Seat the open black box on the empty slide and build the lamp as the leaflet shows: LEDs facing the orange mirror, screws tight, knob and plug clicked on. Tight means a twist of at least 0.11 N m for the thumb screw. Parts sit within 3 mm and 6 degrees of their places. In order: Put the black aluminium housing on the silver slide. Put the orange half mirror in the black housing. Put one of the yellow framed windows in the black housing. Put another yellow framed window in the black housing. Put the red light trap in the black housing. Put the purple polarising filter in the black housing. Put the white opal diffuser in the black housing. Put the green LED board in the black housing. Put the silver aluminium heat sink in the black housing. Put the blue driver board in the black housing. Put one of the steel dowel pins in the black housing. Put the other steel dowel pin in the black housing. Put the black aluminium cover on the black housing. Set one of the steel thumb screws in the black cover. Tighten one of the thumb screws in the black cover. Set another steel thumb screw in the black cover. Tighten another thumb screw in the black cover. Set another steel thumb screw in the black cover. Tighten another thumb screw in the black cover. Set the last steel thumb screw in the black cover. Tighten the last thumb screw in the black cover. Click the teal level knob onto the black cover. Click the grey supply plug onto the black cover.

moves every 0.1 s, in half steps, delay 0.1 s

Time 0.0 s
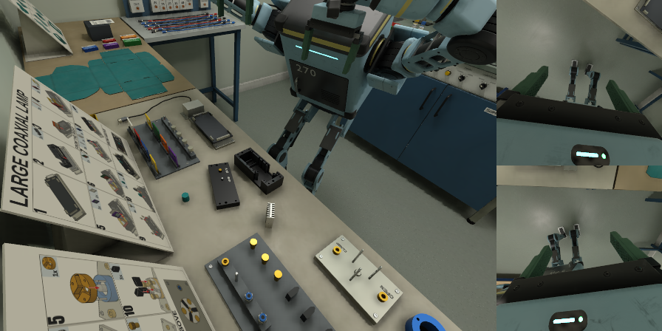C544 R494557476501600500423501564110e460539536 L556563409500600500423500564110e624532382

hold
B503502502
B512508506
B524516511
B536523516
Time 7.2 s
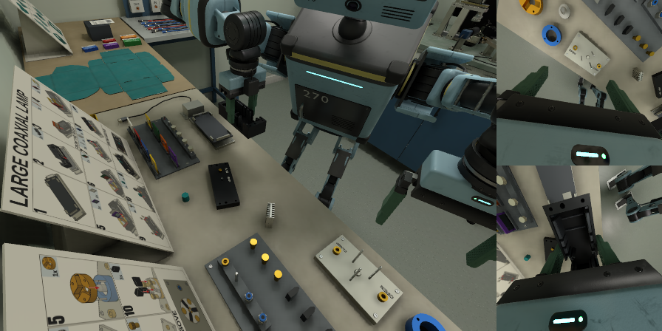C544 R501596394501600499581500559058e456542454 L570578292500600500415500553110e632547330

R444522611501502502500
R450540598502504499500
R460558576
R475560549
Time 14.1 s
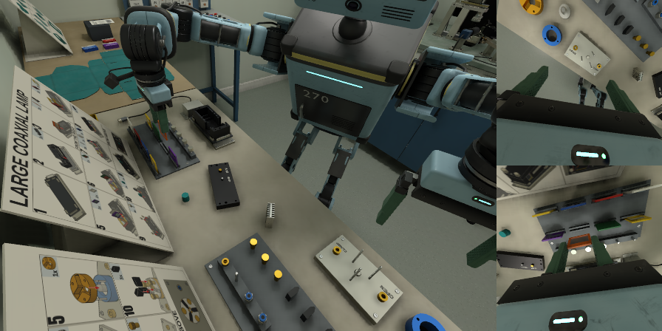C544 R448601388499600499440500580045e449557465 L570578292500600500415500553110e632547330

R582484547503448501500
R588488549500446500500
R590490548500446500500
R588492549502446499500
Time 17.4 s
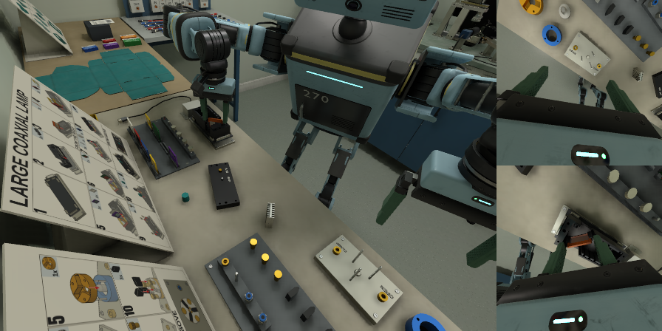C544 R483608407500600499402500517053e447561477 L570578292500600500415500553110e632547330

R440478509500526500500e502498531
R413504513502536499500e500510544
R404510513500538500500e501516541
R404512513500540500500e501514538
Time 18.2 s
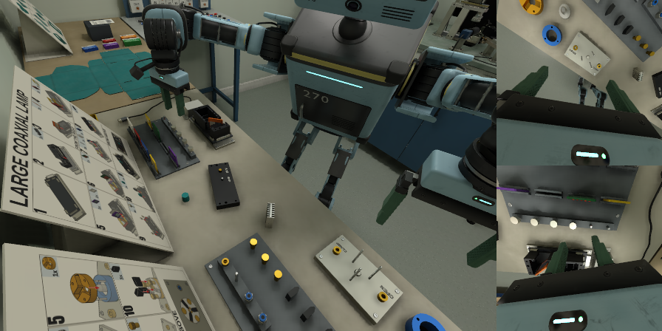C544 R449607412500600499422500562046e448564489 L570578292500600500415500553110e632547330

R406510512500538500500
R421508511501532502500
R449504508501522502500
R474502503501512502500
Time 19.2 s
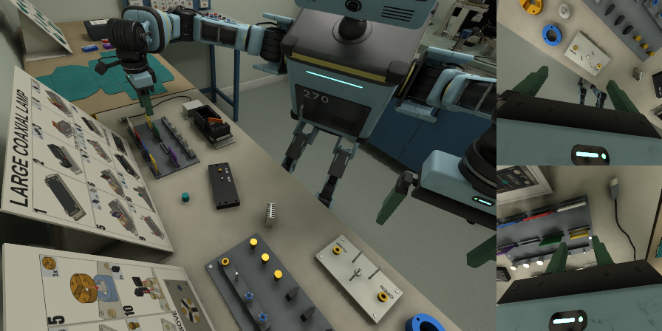C544 R428609415500600500443500582046e448566489 L570578292500600500415500553110e632547330

R500528500499498498500e502500508
R498532501
R500524500
R500518500
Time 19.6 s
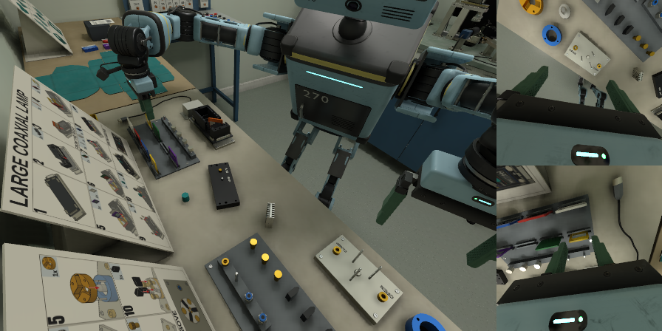C544 R428613415501600500442501582046e448566490 L570578292500600500415500553110e632547330

R500510500500500500460
R500504500500500500460
R500502500500500500460
R500500500500500500490
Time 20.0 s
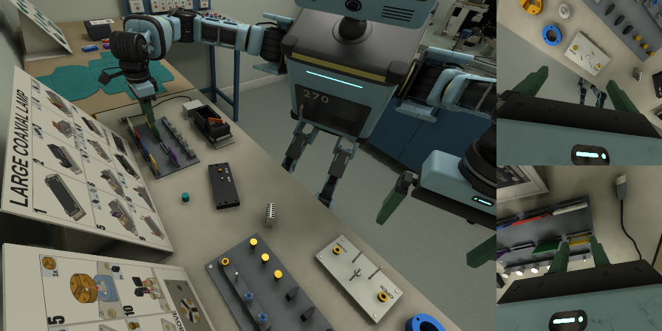C544 R428616415501600500442501582038e448567490 L570578292500600500415500553110e632547330

R500496500500500500490
R500476500500500500490
R502450499
R506422499
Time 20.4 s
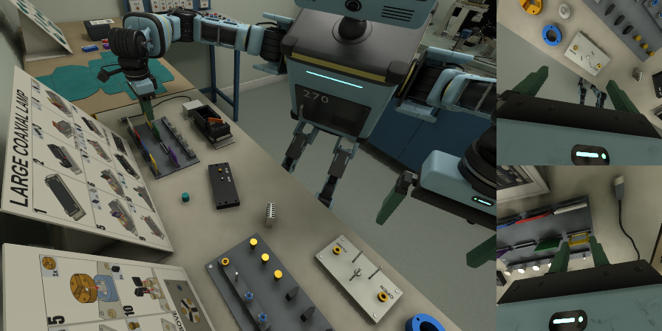C544 R428612415501600500442501582038e448566490 L570578292500600500415500553110e632547330

R520406498
R554418497
R588442496
R605464495e503484501
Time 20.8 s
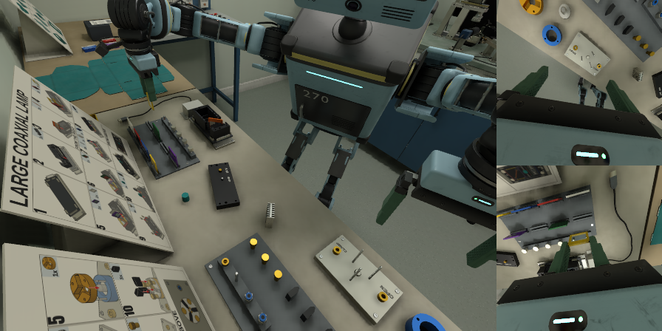C544 R436595414500600499442501582038e448562488 L570578292500600500415500553110e632547330

R612478494500500500500e503478498
R615490492
R618500492
R620506491
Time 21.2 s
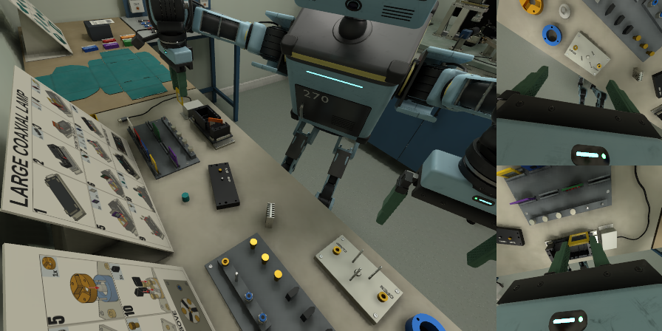C544 R460590413499600499442500582038e449558487 L570578292500600500415500553110e632547330

R618510492
R609522493
R591532494e502484464
R555534496e502492476
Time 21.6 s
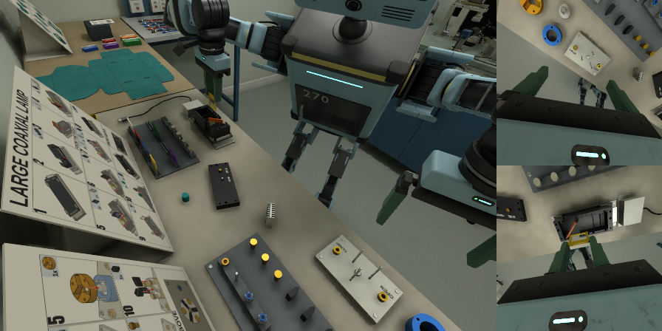C544 R484594412499600500442500582038e448555480 L570578292500600500415500553110e632547330

R521530500
R504518500
R500506500
hold
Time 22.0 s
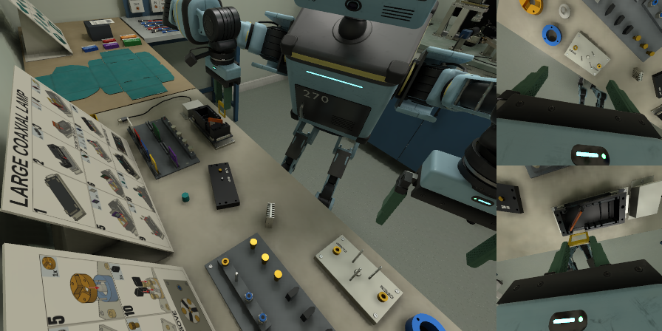C544 R489598412501600500442500582038e448555477 L570578292500600500415500553110e632547330

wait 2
R499514498
R498524497
R496526498
R499524498
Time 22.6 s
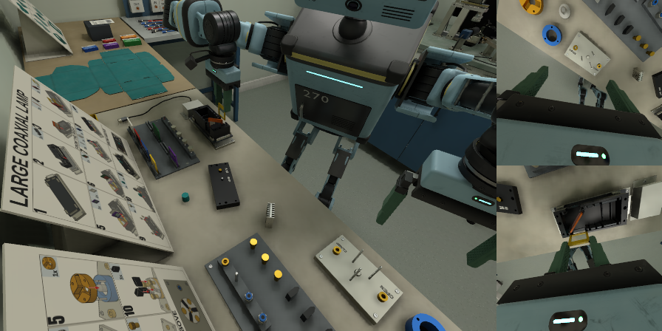C544 R489601411500600500442500582038e448556477 L570578292500600500415500553110e632547330

R500524500
R501532502
R501542502
R500552500
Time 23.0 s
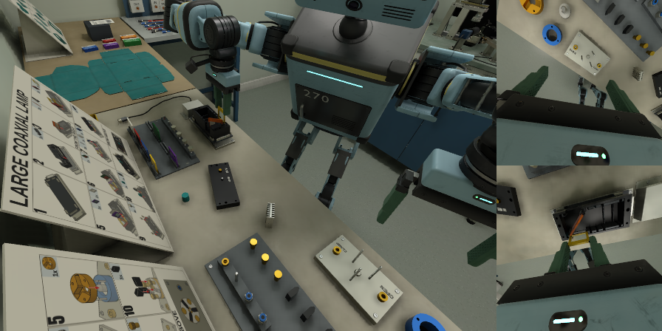C544 R488603411500600498442501582038e448557477 L570578292500600500415500553110e632547330

R500550500
R498538501
R498530501504500500500
hold
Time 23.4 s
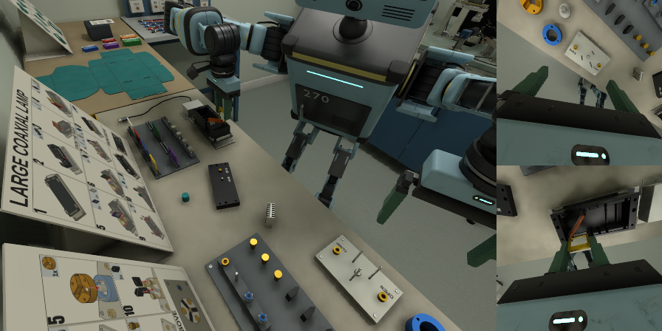C544 R489607411500600498442502582038e448559478 L570578292500600500415500553110e632547330

hold
R497514499
R497500499
R497484499e502488499
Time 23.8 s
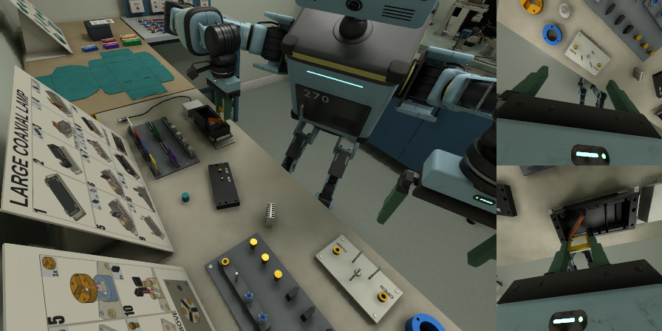C544 R489607411500600499442501582038e448559477 L570578292500600500415500553110e632547330

R498472501e504482500
R501474502502500499500
R500486500504500500500
R497496499504500500500
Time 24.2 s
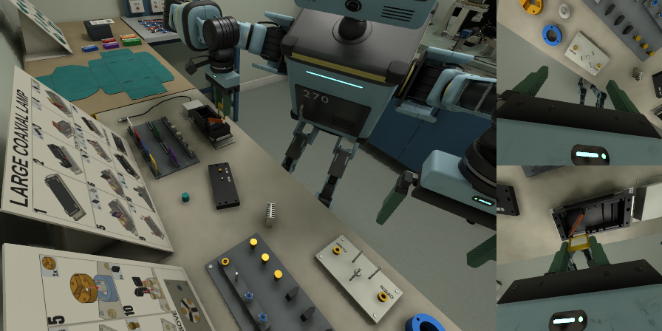C544 R488603411501600501442500582038e448557477 L570578292500600500415500553110e632547330

hold
hold
hold
hold
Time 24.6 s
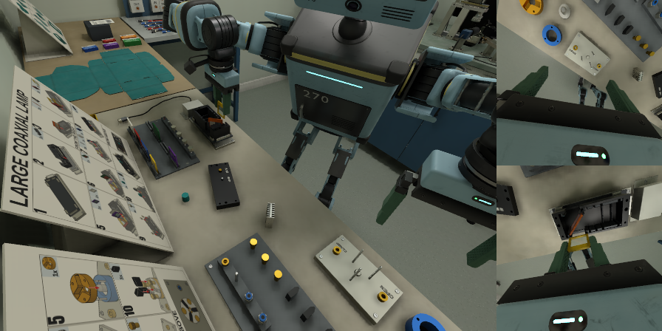C544 R488602411501600503442498582038e448556476 L570578292500600500415500553110e632547330

R458480503
R416460507501502497500
R394460508502502496500
R389474508e501508530
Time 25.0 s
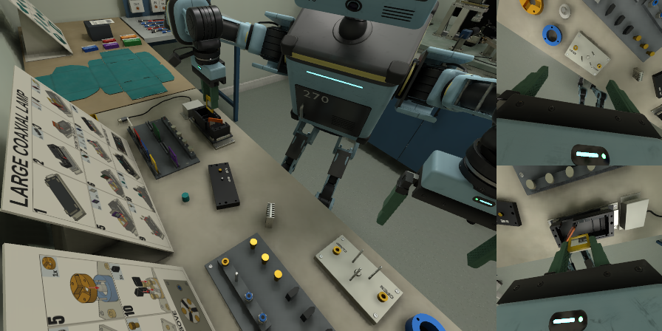C544 R477597412503600503443499582038e448557480 L570578292500600500415500553110e632547330

R387486507502502499500e502506527
R385496508502502499500e500510521
R385508508502502499500e500508512
R384518507502502499500
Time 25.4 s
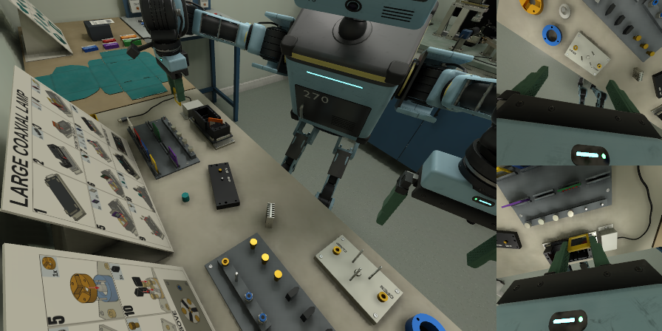C544 R452594413505600504444499583038e448559486 L570578292500600500415500553110e632547330

R388528506502502499500
R400542507502500499500
R435568503
R472586500
